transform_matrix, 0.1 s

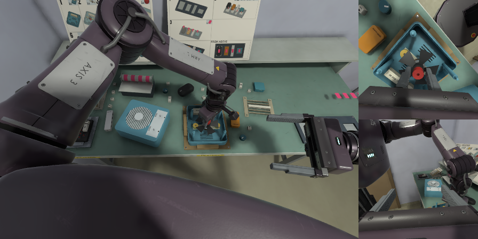R 310 -168 362, -4 98 -21, 100 5 5, 110. L 488 -29 91, 0 0 -100, -81 58 0, 35. Base. Camera 120 13 702, 49 12 -86, 24 -97 0
right matrix: -0.056 0.997 -0.044 0.310 0.209 0.055 0.976 -0.168 0.976 0.045 -0.212 0.362; gripper: 0.110
left matrix: -0.582 -0.813 0.001 0.488 -0.813 0.582 -0.002 -0.029 0.001 -0.002 -1.000 0.091; gripper: 0.035
base: 0.000 0.000 0.000

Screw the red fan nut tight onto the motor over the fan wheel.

right matrix: -0.056 0.997 -0.044 0.310 0.211 0.055 0.976 -0.168 0.976 0.046 -0.214 0.362
left matrix: -0.115 -0.993 0.001 0.488 -0.993 0.115 0.000 -0.028 0.000 -0.001 -1.000 0.090
